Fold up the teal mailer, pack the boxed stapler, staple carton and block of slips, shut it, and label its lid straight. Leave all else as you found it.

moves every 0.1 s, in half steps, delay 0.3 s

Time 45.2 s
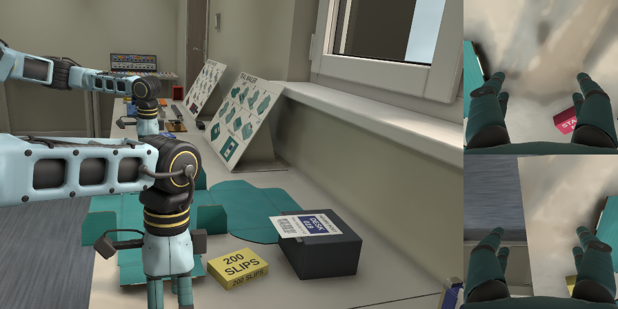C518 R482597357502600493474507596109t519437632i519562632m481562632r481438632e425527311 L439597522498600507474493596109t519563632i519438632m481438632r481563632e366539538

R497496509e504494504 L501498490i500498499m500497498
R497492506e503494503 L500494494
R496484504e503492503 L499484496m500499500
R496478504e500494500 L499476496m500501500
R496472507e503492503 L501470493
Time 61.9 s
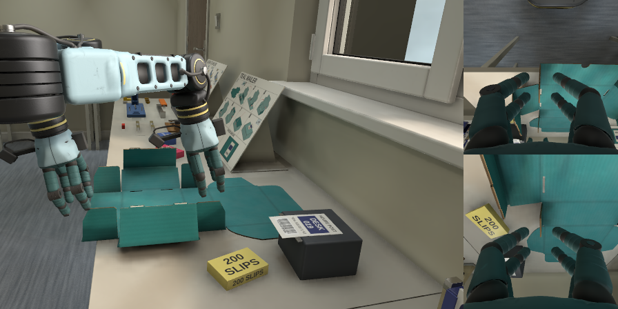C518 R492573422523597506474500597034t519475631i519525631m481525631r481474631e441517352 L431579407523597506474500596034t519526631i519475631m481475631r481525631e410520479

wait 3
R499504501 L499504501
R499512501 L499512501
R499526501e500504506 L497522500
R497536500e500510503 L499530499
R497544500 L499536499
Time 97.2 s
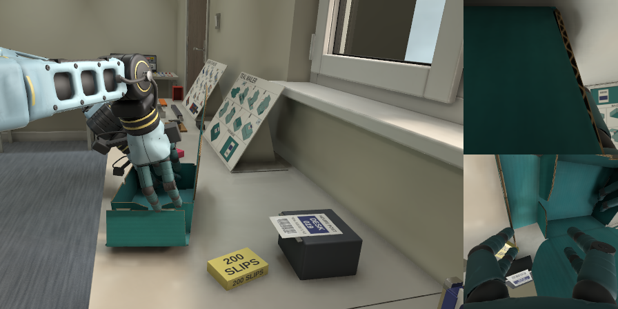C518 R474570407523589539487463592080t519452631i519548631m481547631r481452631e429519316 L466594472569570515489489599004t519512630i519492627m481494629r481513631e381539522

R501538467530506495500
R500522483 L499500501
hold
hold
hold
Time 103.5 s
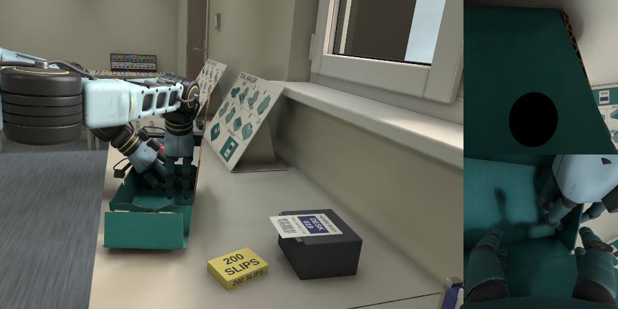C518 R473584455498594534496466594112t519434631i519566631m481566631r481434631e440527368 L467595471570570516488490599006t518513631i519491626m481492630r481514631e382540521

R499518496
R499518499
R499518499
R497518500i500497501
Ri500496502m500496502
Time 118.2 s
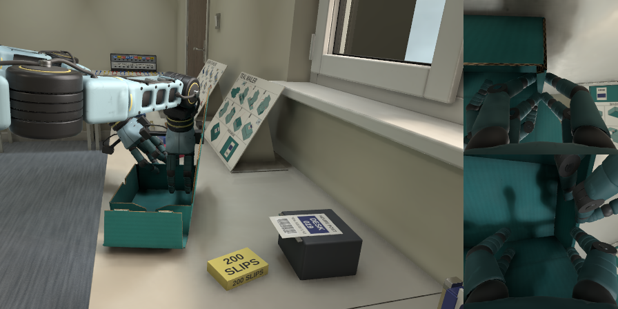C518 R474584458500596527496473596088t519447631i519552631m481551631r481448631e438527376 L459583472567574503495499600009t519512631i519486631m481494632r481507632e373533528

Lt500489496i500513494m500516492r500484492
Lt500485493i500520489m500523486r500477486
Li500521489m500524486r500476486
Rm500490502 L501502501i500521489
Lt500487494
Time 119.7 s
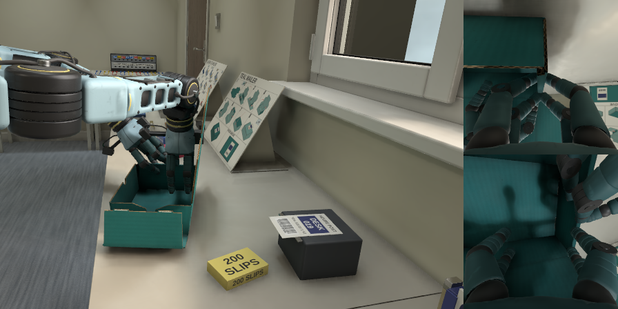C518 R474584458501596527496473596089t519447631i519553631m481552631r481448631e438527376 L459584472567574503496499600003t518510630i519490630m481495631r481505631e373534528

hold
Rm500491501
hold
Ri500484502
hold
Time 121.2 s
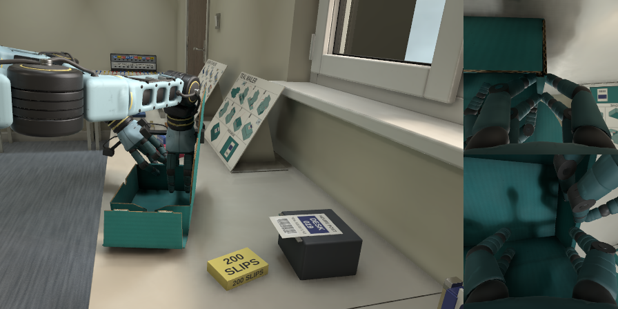C518 R474584458500597524496476597081t519447631i519545632m481551631r481448631e437527377 L459584473567574503496500600010t518513630i519487630m481493630r481509632e373534528

Ri500513499 Li500501501m500497500
Ri500508499m500499500 Lm500502500
hold
L499500499
hold
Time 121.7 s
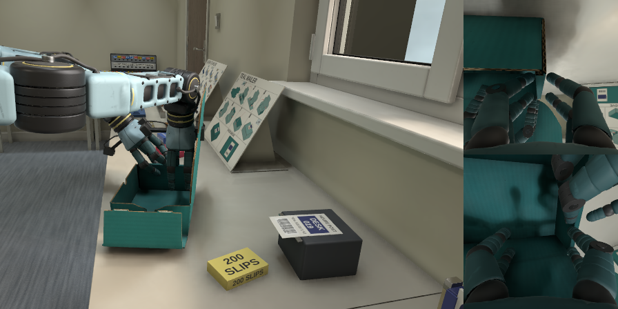C518 R474583458500598522496478598085t519447631i519549632m481553631r481448631e437526378 L459584473567574503495500600016t519516631i519483631m481481631r481516631e373534528

R499500496 L497498497m500501500
hold
hold
L497500497
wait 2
R494488492501502499500t500503500i500499500m500498500r500502500 L499498496500502500500t500498500i500503500m500502500r500497500
R490474485504502496500i500497500m500496500r500504500e512482470 L500496494499504499500t500495500i500506500m500505500r500495500
R485454466508504494500t500506501i500493501m500492501r500508501 L500494494r500494500e497496503
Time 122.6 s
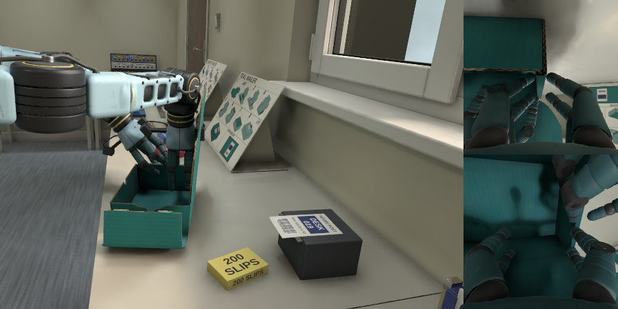C518 R474583458500598522496478598088t519447631i519551631m481552631r481448631e437526378 L459584473567574503495500600016t519516631i519484631m481484631r481516631e373534528

R482440444510504493500t500502500i500499500m500498500r500502500 L499494496499504499500t500495500i500506500m500505500r500494500e500492500
R480434411508506491500t500506500i500494500m500493500r500507500 Lt500501500i500503500m500505500r500494500
R481438384507504490500t500500499i500501499m500501499r500499499 Lt500501500i500501499m500505500r500494500
R482446363508504489500t500499500r500498500 Lm500505500
R484456352511504488500m500503500 Lt500498499i500504498m500501499r500498499
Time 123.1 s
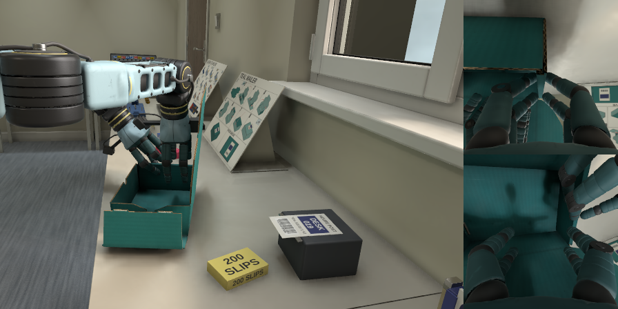C518 R472575452505597525497475597079t519452631i519548632m481547631r481453631e440522369 L459583472567574501498501600007t519512631i519488632m481489631r481510631e372533529

R487470346517506486500i500501500r500498500 Lt500495498i500509497m500505497r500494497
R489484345521508484500 Lt500494498m500506497
R491504350528508482500 Lr500494497
R495526361536510482500 Lm500505498
R501556384546512481500
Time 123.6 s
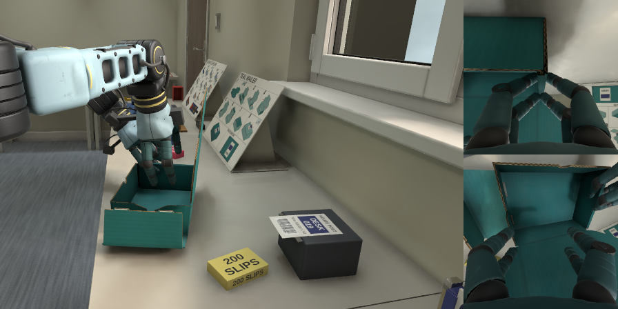C518 R469566424515593534498466594080t519452631i519548631m481548631r481452631e439518336 L459583472567574501498501600006t519512631i519490631m481493630r481506631e372533529

R505576405552514481500 L500500500
R506576428546512484500 L500504500
R505560449537508488500 L500506500
R501536470522506491500 L499510501
L499512501
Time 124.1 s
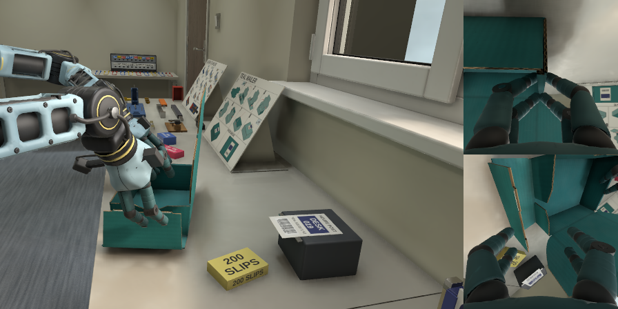C518 R470574400531576557499440580080t519452631i519548631m481548631r481452631e419526303 L459583472567574501498501600005t519512631i519490631m481493630r481505631e372533529

R499506496
R500502500500500500500
hold
hold
hold
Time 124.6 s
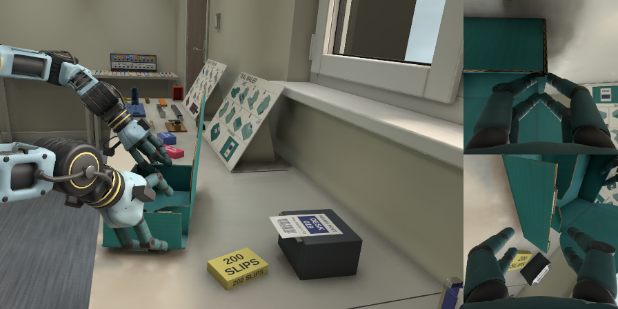C518 R470580395536566566498430572080t519452631i519548631m481548631r481452631e409528296 L459584472568574501498500600005t519512631i519490631m481493630r481505631e372533529

hold
hold
R500498503
hold
R499498504
R500498503
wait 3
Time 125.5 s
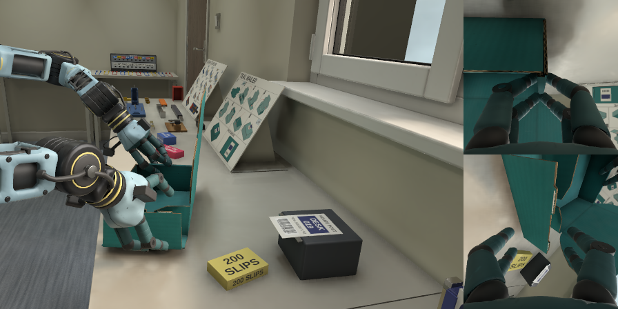C518 R471580395536566565498430572080t519452631i519548631m481548631r481452631e410528296 L459584472568574501498500600005t519511631i519490631m481493630r481505631e372533529

R499508504
R497518509501500499500
R497532517501502499500
R498540526503502497500
R496536535503504497500e527514521
R497524541503506494500
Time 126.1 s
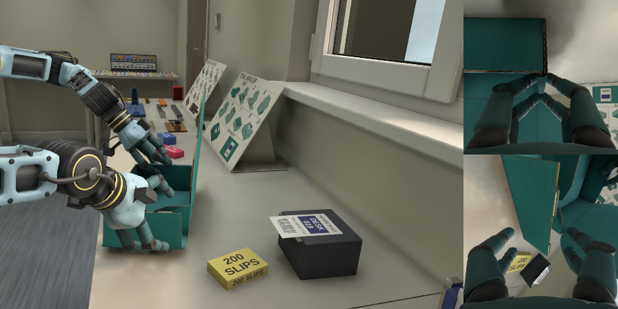C518 R471582396536566566498430572080t519452631i519548631m481548631r481452631e410528297 L459584472568574501498500600005t519511631i519490631m481493630r481505631e372533529

R492504543496510490500
R491486541493514485500
R491470541487520479500
R492460540485524472500
R492456540488526469500
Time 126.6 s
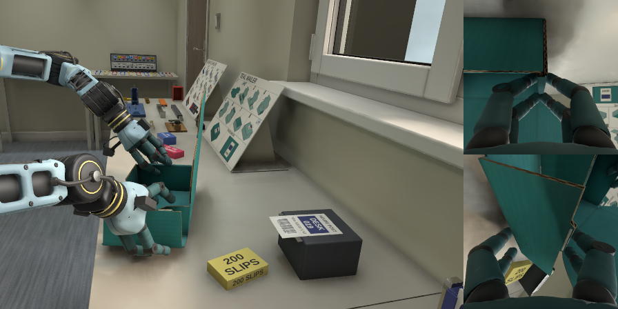C518 R470587403541565564498430572080t519452631i519548631m481548631r481452631e415532301 L459584472568574501498500600005t519511631i519490631m481493630r481505630e372533529

R491458538495528468500
R491462536505528469500
R491468533515526470500
R492474534518524473500 Lt500496499i500507498r500493497
R492482537517522477500t500503500
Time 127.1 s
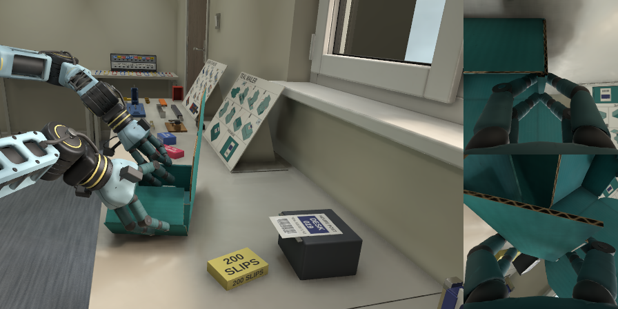C518 R469580410563559550498437577081t519451631i519548631m481548631r481452631e421536307 L459584472568574501498500600005t519511631i519490631m481493630r481506631e372533529

R492490534511518483500
R493496527507512487500
R495500517t500503501
hold
Rt500503501
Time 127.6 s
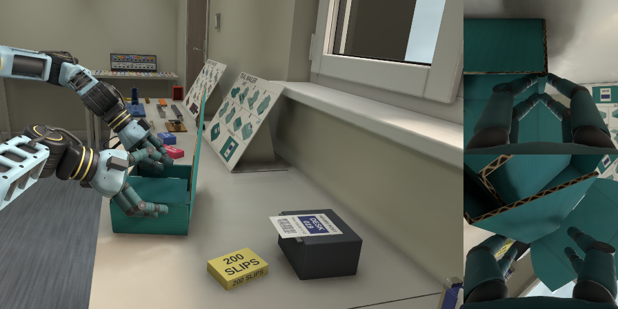C518 R468575417579543544499429571081t518451631i519548631m481548631r481452631e426545316 L459584472568574501498500600005t518511631i519490631m481493630r481506630e372533529

hold
hold
R501502499t501500500i500488500m500488500r500512500
R503504497t500499500
R503506494i500489500m500489500r500512500
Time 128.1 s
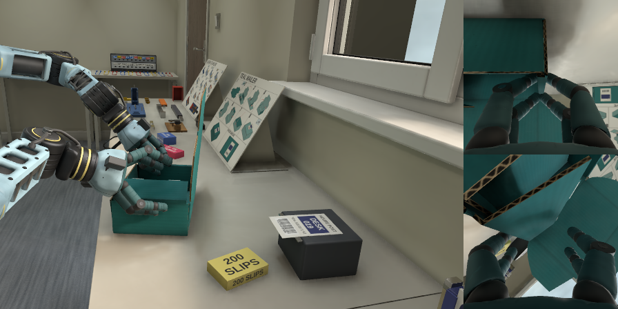C518 R467575418581540543498429570080t518452631i519548631m481548631r481452631e427547319 L459584472568574501498500600005t518511631i519490631m481493630r481506630e372533529

R503506494i500488500m500488500r500512500
R500506494t500499500i500488500m500488500r500512500
R500506494i500488500m500488500r500512500
R500506494i500488500m500488500r500512500
R500506494t500508501i500493498m500493498r500507498
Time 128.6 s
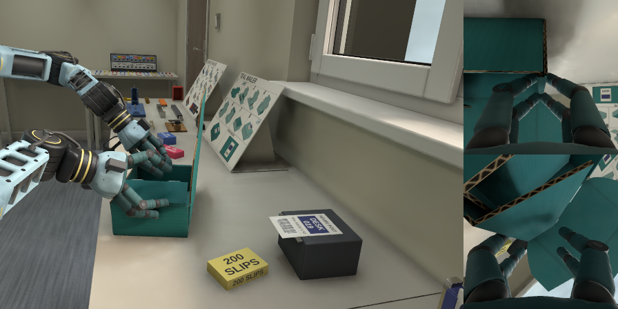C518 R468576418581540543498429570067t518450631i519533631m481533631r481467631e426547318 L459584472568574501498500600005t518511631i519490631m481493630r481505630e372533529

R500506494t500518500i500483493m500483493r500517493
R499506496t500527498i500472486m500473486r500527486
R499506496t500525497i500473486m500473486r500526486e500494497
R499506496t500526493i500476488m500476488r500524488
R499506496t500524492i500483493m500476488r500524488
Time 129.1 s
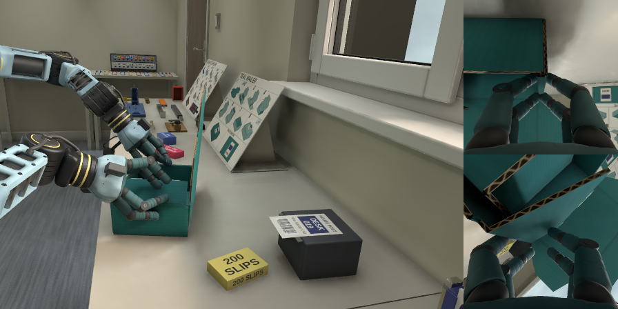C518 R468577416581540543498429570039t518459632i519515628m481514628r481486628e425547317 L459584472568574501498500600005t518511631i519490631m481493630r481505630e372533529

R499506496t501522492i500485495m500475487r500525487
R500504497i500484493m500474485r500526485
R500506497t501516495i500485493m500476486r500524486
R500508497t501511497i500489495m500479489r500521489
R501508496500500500500t500507499i500493498m500484493r500516493
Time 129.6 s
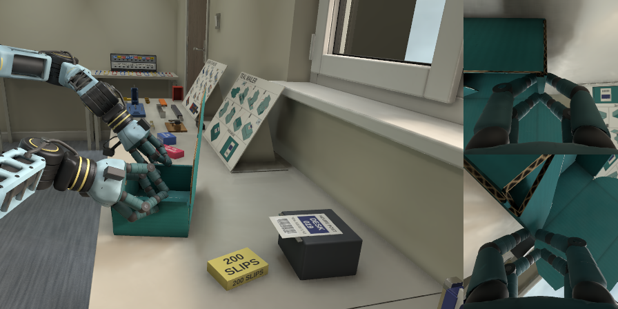C518 R468578415581540543498429571006t518477629i519499624m481505627r481495627e425546316 L459584472568574501498500600005t518511631i519490632m481493630r481505630e372533529

R501508499493500499500t500502500i500498500m500489495r500511495
R501508501484500499500t501499501i500501501m500493497r500507497 Li499507498r499493497
R501508504473502499500t501497501i500503502m500495498r500504498 Li499507498r499493497
R502508507465502499500t501496501i500503502m500497499r500502499 Li499507498r499493497
R502506507459502497500t500496501i500503502m500499500r500501500 Li499507498r499493497
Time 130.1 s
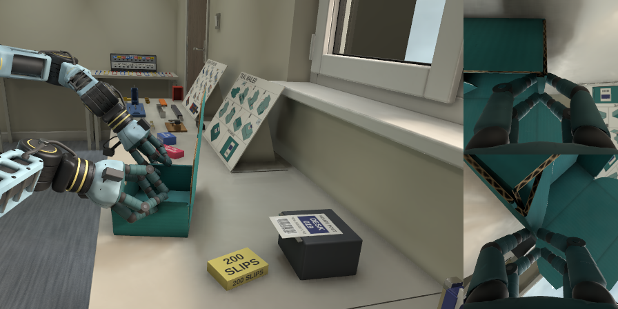C518 R468579414581541543497430572007t518478629i519501627m481506629r481494629e424546315 L459584472568574501498500600005t518511631i519490632m481493630r481505630e373533529

R500506508456502497500t500496501m500500501r500500501 Li499507497r499493497
R500504508456500499500i500502501 Li499507497r499493497
R500504508456500502500m500501500r500500501 Li499507497r499493497
R500504508455500504500t500499500r500499500e531486549 L497508500501500501500i499507498r499493497
R499506507456500505500t500509501i500512501m500512501r500489501 Lt501497499i499507498r499493497
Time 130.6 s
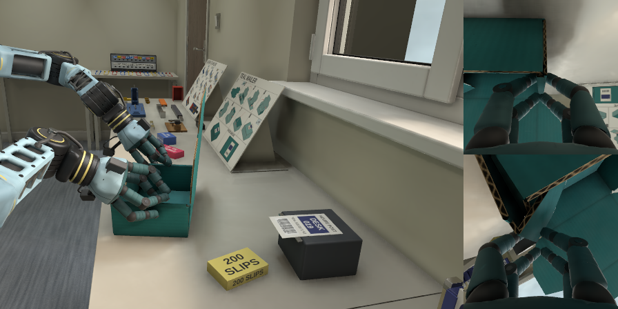C518 R468580415582549530497451587018t519472630i519507630m481507630r481493630e429546322 L459584472568574501498500600005t518511631i519490632m481493630r481505630e373533529

R497508503456502508500i500514501m500511501 Li499507498r499493497
R496510501463502509500i500513500r500491500 Li499507497r499493497
Rt500504500i500509500m500504500 Lt500497499i499507497r499493497
Rt500503499 Li499507497r499493497
Ri500502500 Li499507498r499493497
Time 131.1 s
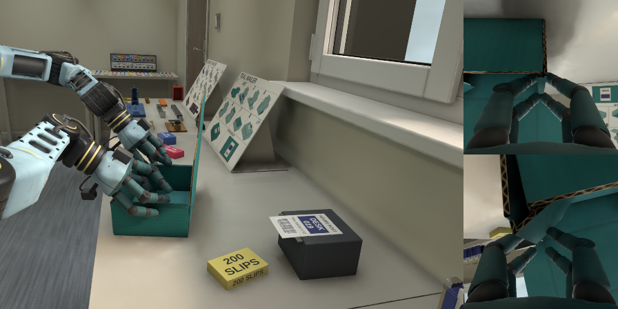C518 R468581416580558514498479598024t519479632i519519631m481516631r481484631e434544332 L459584472568574502498500600005t519511631i519490632m481493630r481505630e373533529

Ri500499500 Li499507498r499493497
Ri500498500 L500500500500500500500i499507498r499493497
Ri500497500 Li499507497r499493497
Ri500496500 Li499507497r499493497
Rt500502499i500496500 Li498508497r500495498
Ri500495500 Li498507497
R499500499497500500500i500495500 Li498507497
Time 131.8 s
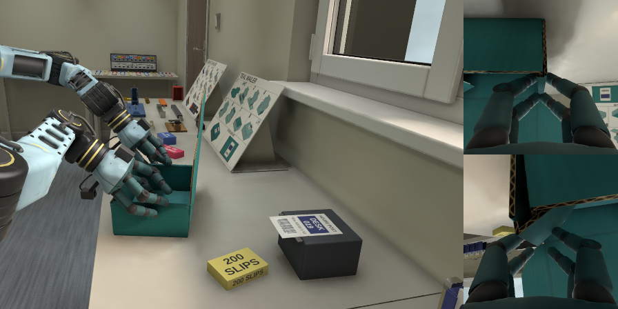C518 R468582416579561509499486599027t519481631i519524631m481519631r481481631e436543336 L459584472568574502498500600005t519511631i519490632m481493630r481505630e373533529

R497504497487502504500i500494500 Li498507497
R497506497482504507500i500494499 Li498507497
R497506497485504507500i500493499 Li498507497
Ri500492498 Li498508497
Ri500490498 Li498508497
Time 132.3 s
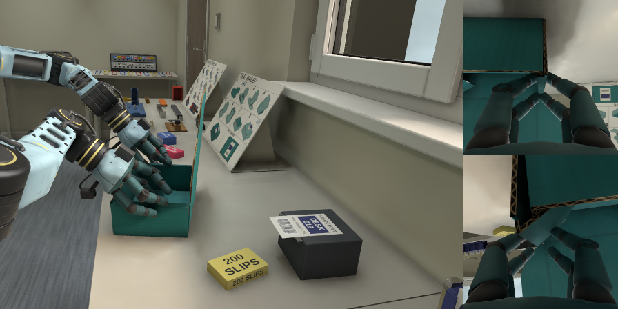C518 R467582416578562507499489599026t519481631i519523632m481519631r481481631e436543336 L459584472568574502498500600005t519511631i519490631m481493630r481505630e373533529

Li498508497
Ri500489497 Li498508497
R499504496t500499500i500491497m500497499r500502500 Li498508497
R499504496497500500500i500495499m500494500r500504501 Li498508497
R499506496496498499500t500499501i500497499m500495500r500504500 Li498508497
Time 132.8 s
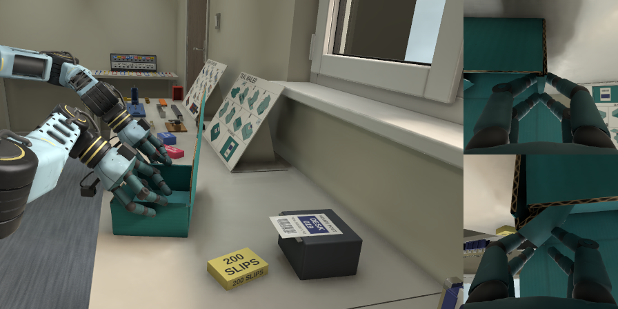C518 R467582416577564503501494600025t519482630i519523632m481519631r481481631e437543339 L459584472568574501498500600005t519511631i519489631m481493630r481505630e373533529

R499508496494498497500m500495500r500505500 Li498508497
R499510499493496496500t500499500i500497499m500495500r500506500 Li498508497
R499510499493496496500i500497499m500495500 Li498508498
R499508499493494496500m500495500r500505500 Li498508498
R499506499493496496500i500498499m500495500r500506500 Li498507497
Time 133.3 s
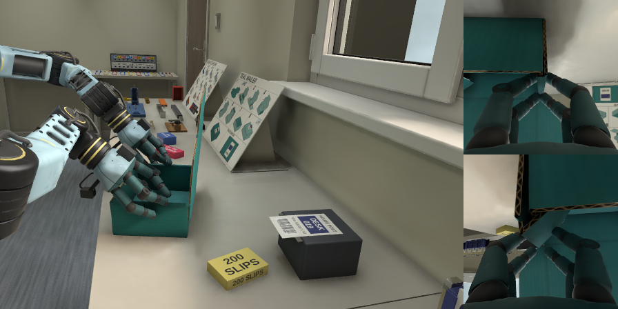C518 R467583416577563503500495600027t519481631i519524632m481513631r481486631e437543339 L459584472568574501498500600005t519511631i519490631m481493630r481505630e373533529

R499504499m500495500r500503500 Li498507497
Rt500506499i500488497m500491496r500510496 Li498507497
Rt500515494i500474490m500479487r500523486 Li498507497
Rt500523489i500463480m500471477r500533476 Li498507497
Ri500466481r500531476 Li498508497
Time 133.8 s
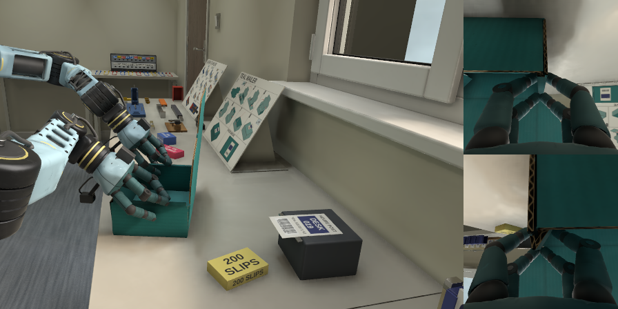C518 R467584416579561502498500600027t519480631i519524631m481506631r481491632e437543340 L459584472568574501498500600005t519511631i519490632m481493630r481505630e373533529

Rt500514493 Li498508497
R499502499499498501500r500532477 Li498508497
Li498507497
Li498507497
Li498507497
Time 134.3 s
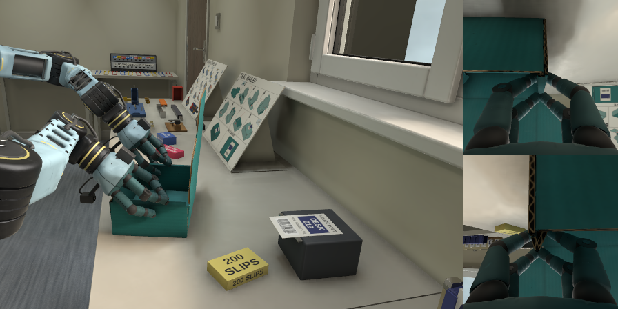C518 R467584416579561502498500600010t519490627i519516630m481502628r481493630e437543340 L459584472568574501498500600005t519511631i519490632m481493630r481505630e373533529

Li498507497
Li498507498
R499506499 Li498507498
R497510500 Li498507498
R499516501 Li498508497
R499520501 Li498508497
R499524499 Li498508497
R499528499 Li498508497
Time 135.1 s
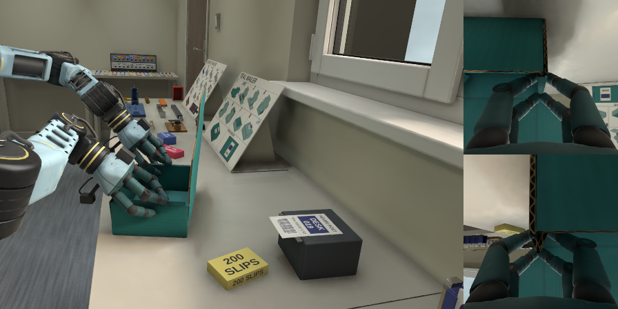C518 R467584416579561502497500600010t519489627i519516630m481501628r481494630e437543340 L459584472568574501498500600005t519511631i519490632m481493630r481505630e373533529

Li498507497
Li498507497
L500500500i498507497
Li498507497
Li498507497
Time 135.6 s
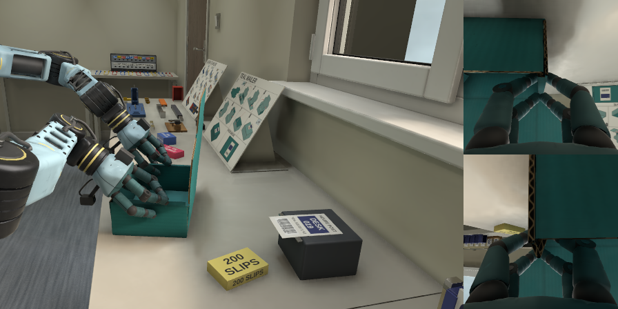C518 R467584416580560503497500600009t518489627i519515629m481502627r481494630e437544340 L459584472568573501498500600005t519512631i519490632m481493630r481506631e373533529

Li498508497
Li498508497
Li498507497
Rt500504504i500492500m500473481 Li498507497
Rt500512499i500487494r500531477 Li498508497
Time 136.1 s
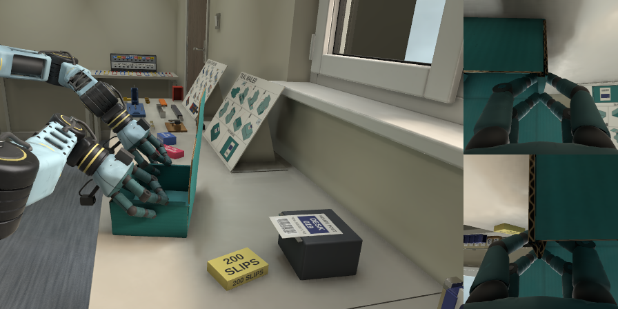C518 R467585416580560503497500600009t518489627i519514629m481502627r481494630e437544340 L459584472568573502498500600005t519512631i519490632m481493630r481506631e373533529

Li498508497
Rt501512497i500487494 Li498508497
Rr500530478 Li498508497
Rt500511498 Li498508497
Rt500511498 Li498508497
Li498508497
Li498508497
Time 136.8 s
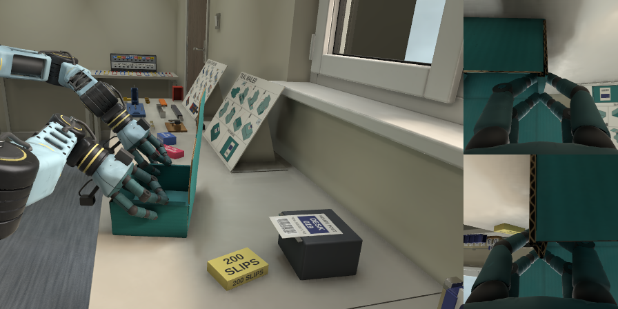C518 R467585416580560502497500600009t518489632i519514630m481502628r481495629e437544340 L459584472568573502498500600005t519512631i519490632m481493630r481506631e373533529

Li498508497
Li498508497
Li498508497
Li498508497
Li498508497
Rm500474482r500528480 Li498508497
R500520500t500505499i500494498m500488493r500514492 Li498508497
R500514500t500499500i500501500m500502500r500498500 Li498508497
R500506500t500498500i500502500m500505500r500495500 Li498508497
R500498500t500496499i500504500m500508500r500493500 Li498508497
R499492499t500489498i500511500m500516502r500487501 Li498508497
Rt500490497i500512500m500517503r500487501 Li498508497
R499494499t500496498i500511500m500511502r500491501 Li498508497
